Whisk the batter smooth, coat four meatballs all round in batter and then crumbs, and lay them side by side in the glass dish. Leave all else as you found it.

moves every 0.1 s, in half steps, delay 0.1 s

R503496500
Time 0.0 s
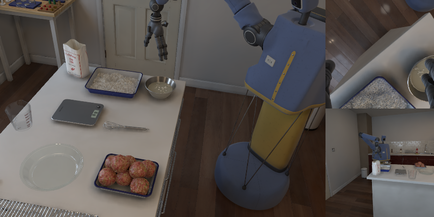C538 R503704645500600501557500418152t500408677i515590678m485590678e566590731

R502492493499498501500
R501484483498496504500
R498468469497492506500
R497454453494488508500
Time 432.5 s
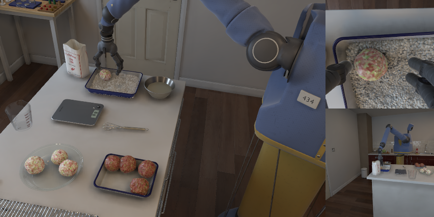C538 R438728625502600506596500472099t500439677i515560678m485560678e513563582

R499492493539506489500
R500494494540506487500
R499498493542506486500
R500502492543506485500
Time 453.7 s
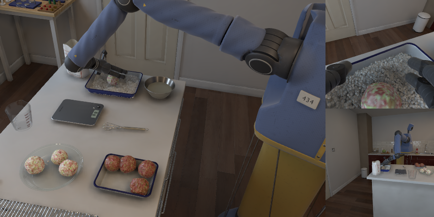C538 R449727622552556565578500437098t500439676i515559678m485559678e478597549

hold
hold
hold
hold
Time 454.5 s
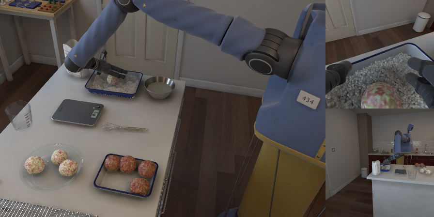C538 R449727622552556565578500437098t500439676i515559678m485559678e478597549

hold
hold
hold
hold
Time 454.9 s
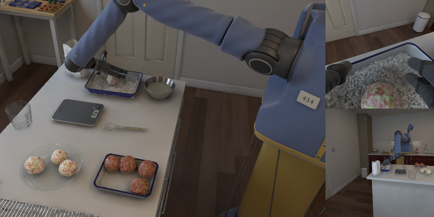C538 R449727622552556565578500437098t500439676i515559678m485559678e478597549

hold
hold
hold
hold
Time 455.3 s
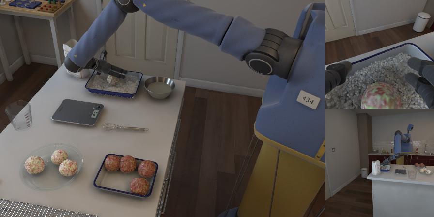C538 R449727622552556565578500437098t500439676i515559678m485559678e478597549

hold
hold
hold
hold
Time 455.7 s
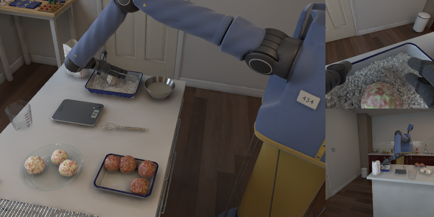C538 R449727622552556565578500437098t500439676i515559678m485559678e478597549

hold
hold
hold
hold
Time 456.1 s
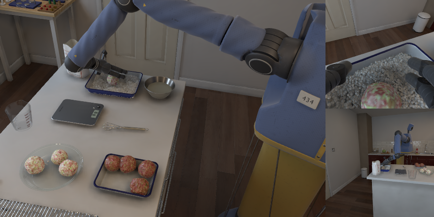C538 R449727622552556565578500437098t500439676i515559678m485559678e478597549

hold
hold
hold
hold
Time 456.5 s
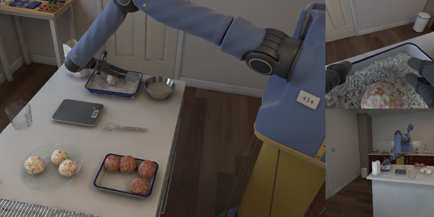C538 R449727622552556565578500437098t500439676i515559678m485559678e478597549

hold
hold
hold
hold
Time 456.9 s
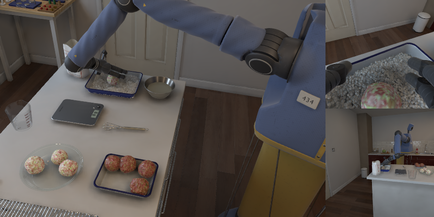C538 R449727622552556565578500437098t500439676i515559678m485559678e478597549

hold
hold
hold
hold
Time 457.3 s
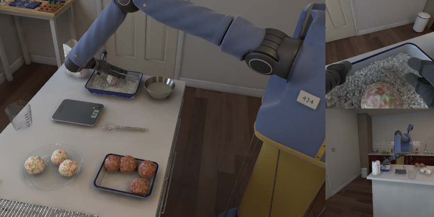C538 R449727622552556565578500437098t500439676i515559678m485559678e478597549

hold
hold
hold
hold
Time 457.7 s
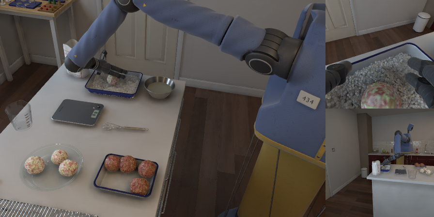C538 R449727622552556565578500437098t500439676i515559678m485559678e478597549

hold
hold
hold
hold
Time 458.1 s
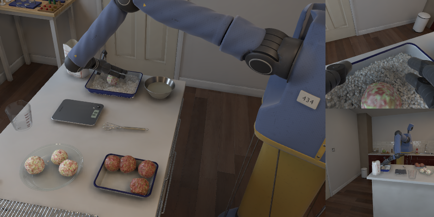C538 R449727622552556565578500437098t500439676i515559678m485559678e478597549

hold
hold
hold
hold
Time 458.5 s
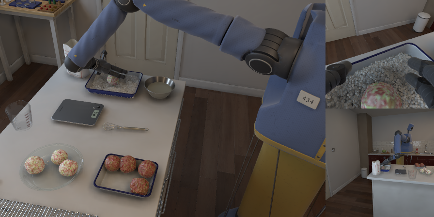C538 R449727622552556565578500437098t500439676i515559678m485559678e478597549

hold
hold
hold
hold
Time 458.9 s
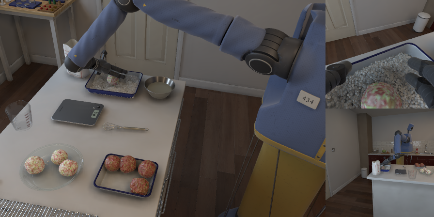C538 R449727622552556565578500437098t500439676i515559678m485559678e478597549

hold
hold
hold
hold
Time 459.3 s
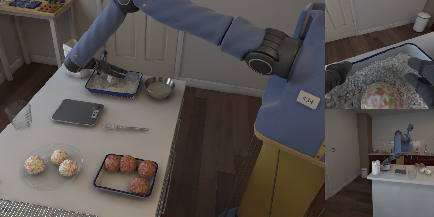C538 R449727622552556565578500437098t500439676i515559678m485559678e478597549

hold
hold
hold
hold
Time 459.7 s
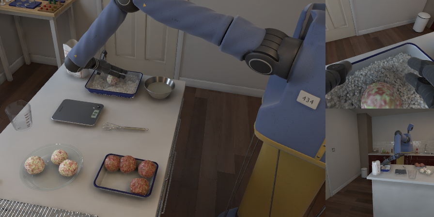C538 R449727622552556565578500437098t500439676i515559678m485559678e478597549

hold
hold
hold
hold
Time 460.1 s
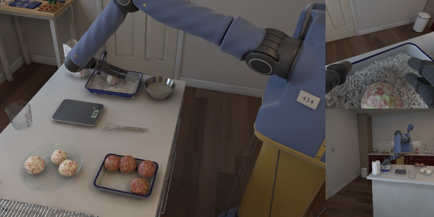C538 R449727622552556565578500437098t500439676i515559678m485559678e478597549

hold
hold
hold
hold
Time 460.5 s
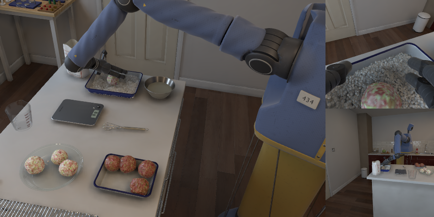C538 R449727622552556565578500437098t500439676i515559678m485559678e478597549

hold
hold
hold
hold
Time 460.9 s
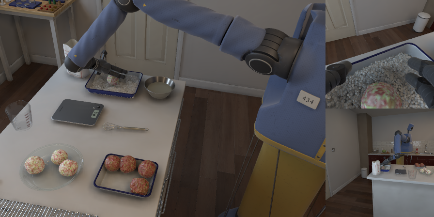C538 R449727622552556565578500437098t500439676i515559678m485559678e478597549

hold
hold
hold
hold
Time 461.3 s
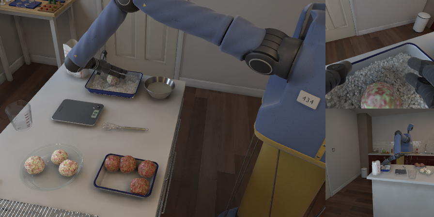C538 R449727622552556565578500437098t500439676i515559678m485559678e478597549

hold
hold
hold
hold
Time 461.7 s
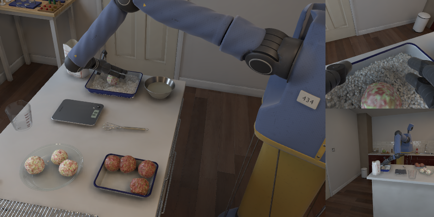C538 R449727622552556565578500437098t500439676i515559678m485559678e478597549

hold
hold
hold
hold
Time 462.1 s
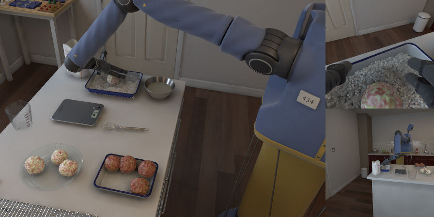C538 R449727622552556565578500437098t500439676i515559678m485559678e478597549

hold
hold
hold
hold
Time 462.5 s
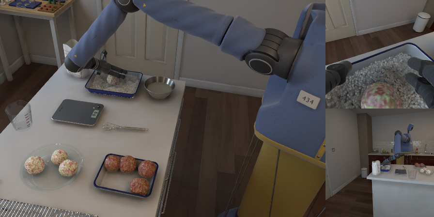C538 R449727622552556565578500437098t500439676i515559678m485559678e478597549

hold
hold
hold
hold
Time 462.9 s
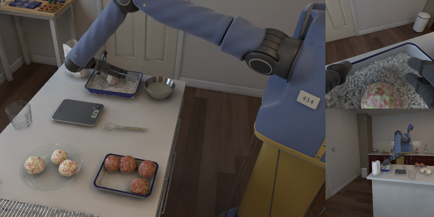C538 R449727622552556565578500437098t500439676i515559678m485559678e478597549

hold
hold
hold
hold
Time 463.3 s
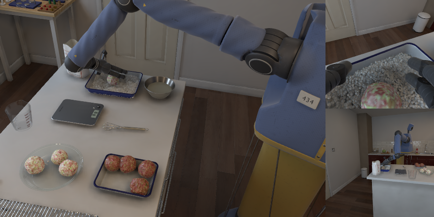C538 R449727622552556565578500437098t500439676i515559678m485559678e478597549

hold
hold
hold
hold
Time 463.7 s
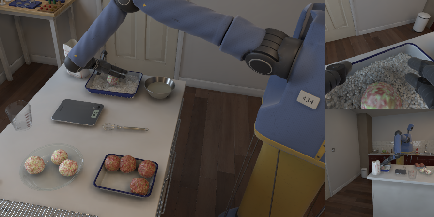C538 R449727622552556565578500437098t500439676i515559678m485559678e478597549

hold
hold
hold
hold
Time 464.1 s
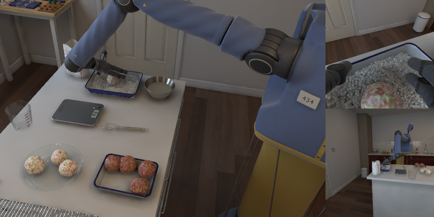C538 R449727622552556565578500437098t500439676i515559678m485559678e478597549

hold
hold
hold
hold
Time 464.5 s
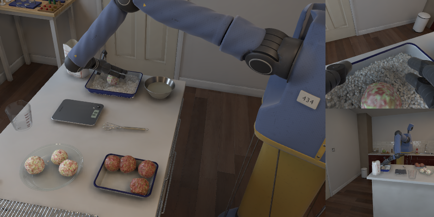C538 R449727622552556565578500437098t500439676i515559678m485559678e478597549

hold
hold
hold
hold
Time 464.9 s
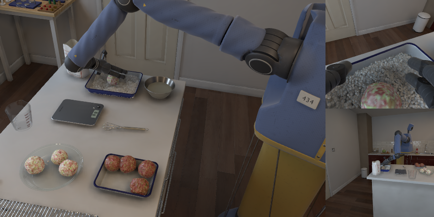C538 R449727622552556565578500437098t500439676i515559678m485559678e478597549

hold
hold
hold
hold
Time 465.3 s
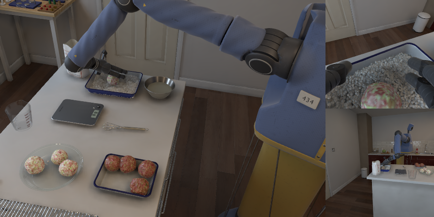C538 R449727622552556565578500437098t500439676i515559678m485559678e478597549

hold
hold
hold
hold
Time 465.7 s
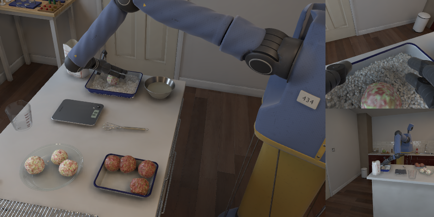C538 R449727622552556565578500437098t500439676i515559678m485559678e478597549

hold
hold
hold
hold
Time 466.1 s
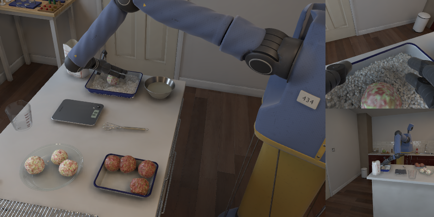C538 R449727622552556565578500437098t500439676i515559678m485559678e478597549

hold
hold
hold
hold
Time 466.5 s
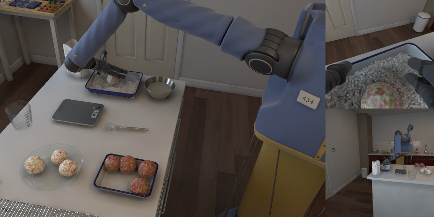C538 R449727622552556565578500437098t500439676i515559678m485559678e478597549

hold
hold
hold
hold
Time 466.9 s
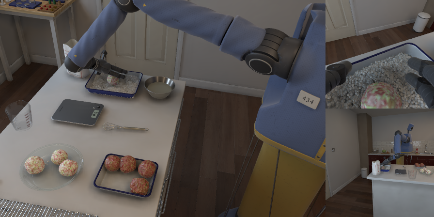C538 R449727622552556565578500437098t500439676i515559678m485559678e478597549

hold
hold
hold
hold
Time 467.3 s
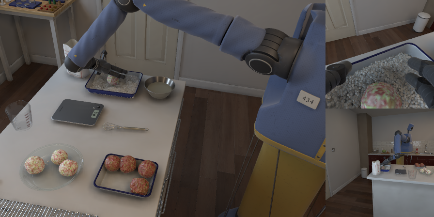C538 R449727622552556565578500437098t500439676i515559678m485559678e478597549

hold
hold
hold
hold
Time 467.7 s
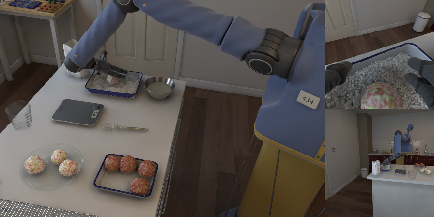C538 R449727622552556565578500437098t500439676i515559678m485559678e478597549

hold
hold
hold
hold
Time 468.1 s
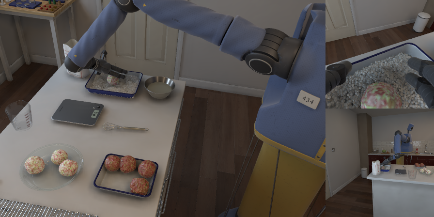C538 R449727622552556565578500437098t500439676i515559678m485559678e478597549

hold
hold
hold
hold
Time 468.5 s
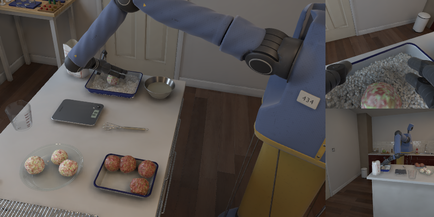C538 R449727622552556565578500437098t500439676i515559678m485559678e478597549

hold
hold
hold
hold
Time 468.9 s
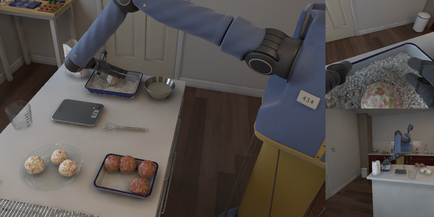C538 R449727622552556565578500437098t500439676i515559678m485559678e478597549

hold
hold
hold
hold
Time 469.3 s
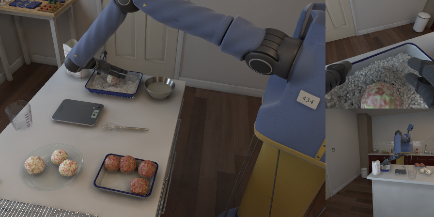C538 R449727622552556565578500437098t500439676i515559678m485559678e478597549

hold
hold
hold
hold
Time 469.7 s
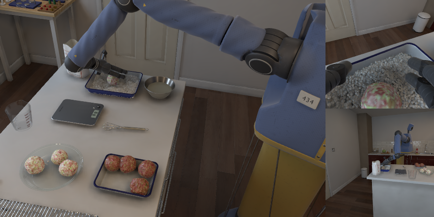C538 R449727622552556565578500437098t500439676i515559678m485559678e478597549

hold
hold
hold
R504496496500488500500e495502491
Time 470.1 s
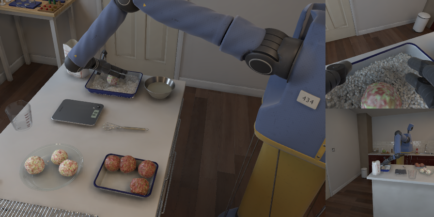C538 R449727622552556565578500437098t500439676i515559678m485559678e478597549

R503496492501474499500e491478470
R501496486504454499500e492458459
R499496482504438499500
R499496479503428500500
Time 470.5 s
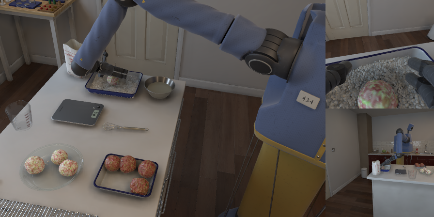C538 R448727619530553579593500464098t500439676i515559678m485559678e477585540

R501496480503424500500
R501498483503422500500
R501500486504422502500
R501498486504424502500
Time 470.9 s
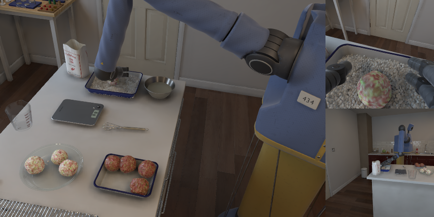C538 R446727616483551584598500520098t500439676i515559678m485559678e477575532

R502498487504430502500
R502496493503448503500
R503496497500466503500
R501496499500482503500
